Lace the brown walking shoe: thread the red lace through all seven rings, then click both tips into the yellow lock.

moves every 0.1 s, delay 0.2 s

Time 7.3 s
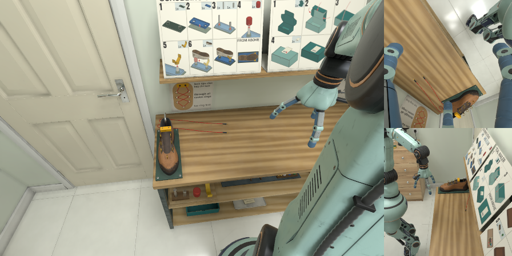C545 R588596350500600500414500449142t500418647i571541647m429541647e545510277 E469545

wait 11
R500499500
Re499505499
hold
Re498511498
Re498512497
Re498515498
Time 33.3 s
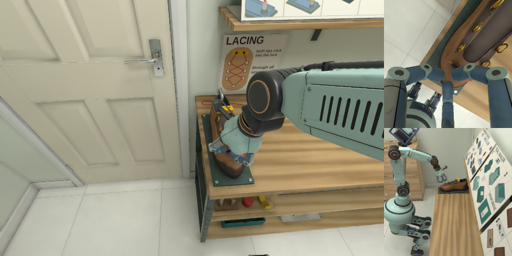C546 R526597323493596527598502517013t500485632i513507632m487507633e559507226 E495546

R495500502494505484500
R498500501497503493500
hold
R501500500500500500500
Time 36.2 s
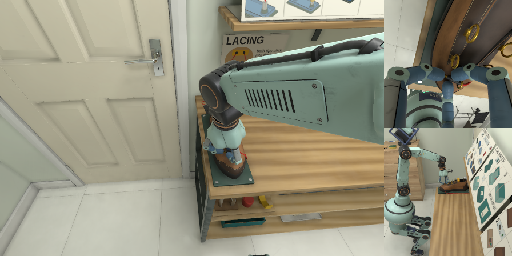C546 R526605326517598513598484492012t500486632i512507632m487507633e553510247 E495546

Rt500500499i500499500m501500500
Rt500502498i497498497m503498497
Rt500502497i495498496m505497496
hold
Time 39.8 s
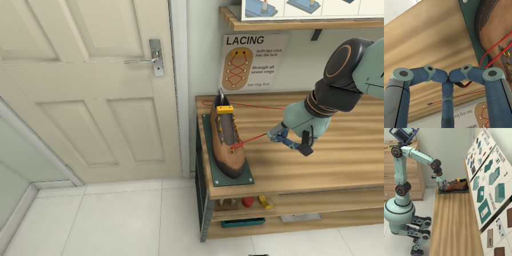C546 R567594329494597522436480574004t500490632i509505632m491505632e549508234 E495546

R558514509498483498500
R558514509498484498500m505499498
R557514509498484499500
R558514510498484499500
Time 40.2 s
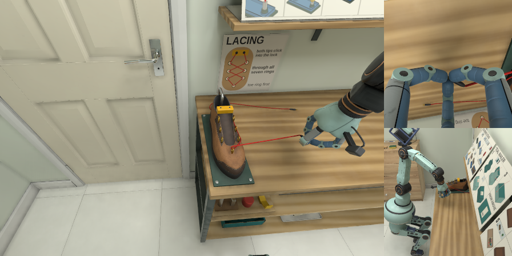C546 R592600333490598516417483553004t500491632i509505632m491505632e555511251 E495546

R557514510498485498500m505499497
R557514509498484499500
R558514509498484499500
R558515509498484499500
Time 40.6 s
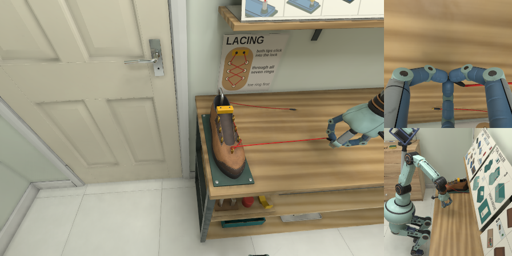C546 R617606337488599510406485532004t500491632i509505632m491505632e569518267 E495546

R557514509498484498500m504499497
R556514509498484498500i494499496
R548515508498486499500
R535516506498489499500
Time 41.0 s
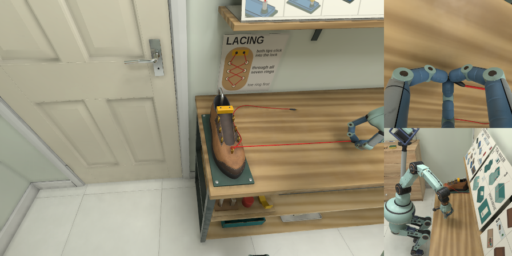C546 R642612340487599503401487508004t500491632i509505632m491505632e588532279 E495546

R512513503500494499500
R494510500
R487507499
R490506500
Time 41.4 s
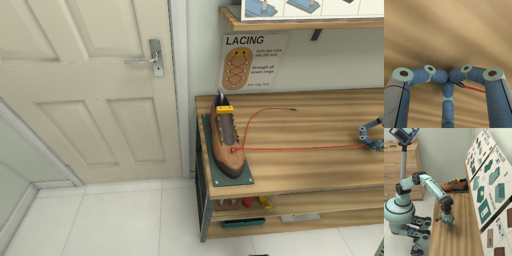C546 R656619343487599499401487492004t500491632i509505632m491505632e600545285 E495546

R495503500
hold
hold
hold
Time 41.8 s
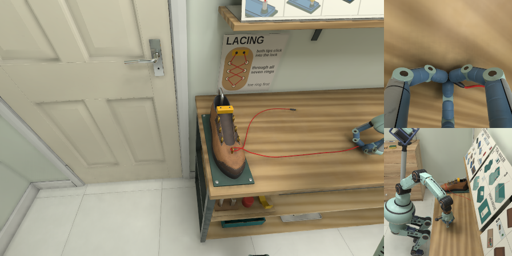C546 R652621343488599499401488492004t500491632i509505632m491505632e597542284 E495546

hold
Rt500501500i496499497m504499498
Rt500501500i498500499m501500499
Rt500499500i501501500m499501500
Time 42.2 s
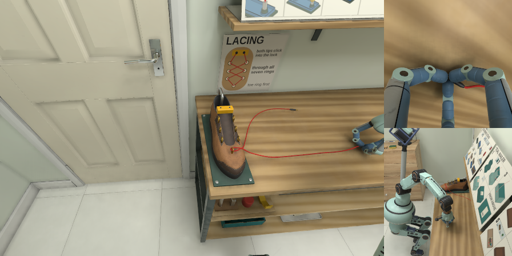C546 R652621343488599499401488492004t500491632i509505632m491505632e597542284 E495546

Rt500496500i503502500m497502500
Rt500494500i505503500m496503500
Rt500495500i504502500
Rt500497500
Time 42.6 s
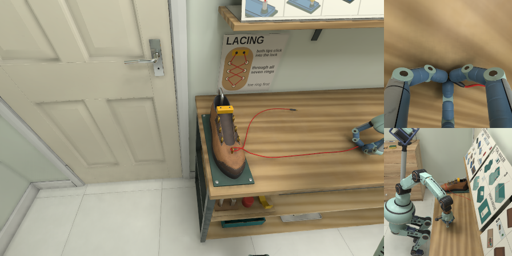C546 R652621343488599499401488492006t500490632i510506632m490506632e597542284 E495546

Rt500498500
hold
Rt500499501
hold
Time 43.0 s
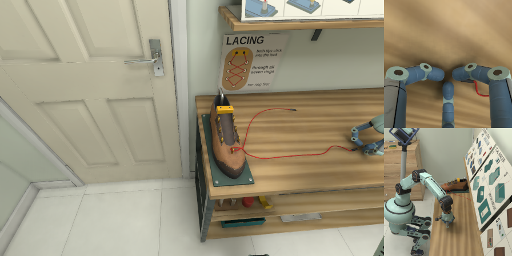C546 R652621343488599499401488492015t500485632i514508632m486508632e597542284 E495546

hold
hold
hold
hold
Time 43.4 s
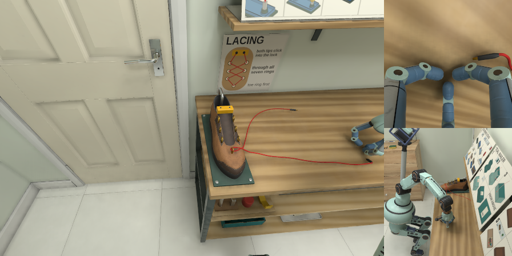C546 R652621343488599499401488492016t500484633i514508632m486508632e597542284 E495546

hold
hold
hold
hold
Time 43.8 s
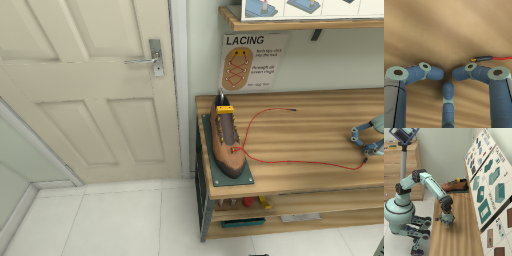C546 R652621343488599499401488492016t500484633i514508632m486508632e597542284 E495546

hold
hold
hold
hold
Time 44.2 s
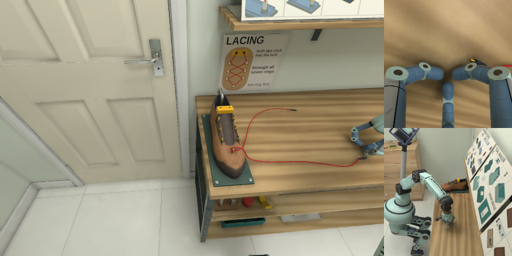C546 R652621343488599499401488492016t500484633i514508632m486508632e597542284 E495546

hold
hold
hold
hold
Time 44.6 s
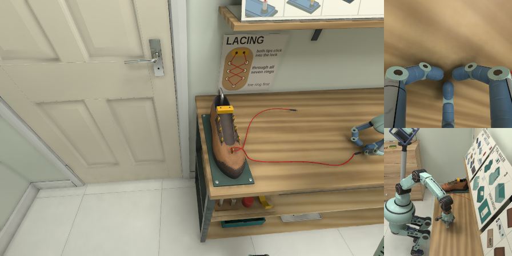C546 R652621343488599499401488492016t500484633i514508632m486508632e597542284 E495546

hold
hold
hold
hold
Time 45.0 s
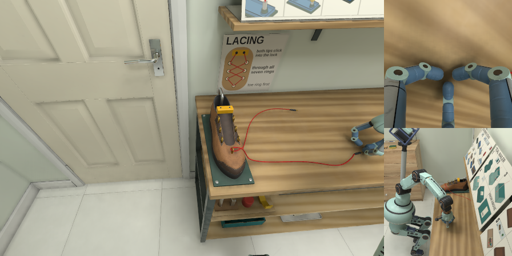C546 R652621343488599499401488492016t500484633i514508632m486508632e597542284 E495546

hold
hold
hold
hold
